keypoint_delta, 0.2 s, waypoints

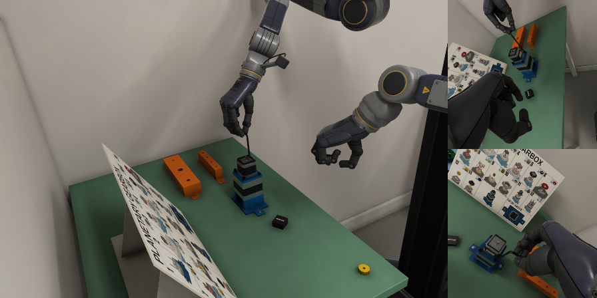R 13 411 861, 6 99 -10, -84 0 -54, 0, tips 15 40 124, 24 55 125, 7 55 125, -10 41 61, -22 40 55. L 210 435 682, 0 100 0, 88 0 -48, 7, tips 17 -32 106, 18 -63 108, 7 -43 74, -10 -40 66, -21 -39 59. Base. Camera 607, -4 47 88, 100 9 0

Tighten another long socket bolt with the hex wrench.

R507498489488502509496502514t501508497i500497499m500496498r500500497l500501498 L500500500504500497496500502i500501500m500500500r500500500l500500499 B500500500
